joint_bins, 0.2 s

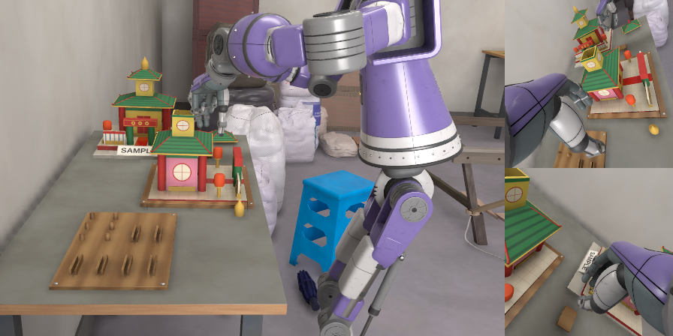R joints 29 39 -6 104 41 -75 0, 490 -299 954, 1 -2 -100, 97 24 0, 23, tips 15 27 124, 24 65 125, 6 66 125, -10 40 65. L joints 91 71 -90 126 76 -46 7, 392 169 1028, 0 -1 -100, -64 77 0, 64, tips 15 -7 124, 24 -86 126, 7 -86 125, -10 -40 66. Torso joints 515. Base. Camera 205 1343 1346, 7 -94 -33, -99 -9 5

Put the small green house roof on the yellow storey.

119 139 140 106 150 146 99 58 128 128 128 128 128 128 128 128 129 128 128 128 128 128 128 128 128 128 128 169 128 128 128 128 128 128 128 128 128 128 128 128 128 128 128 128
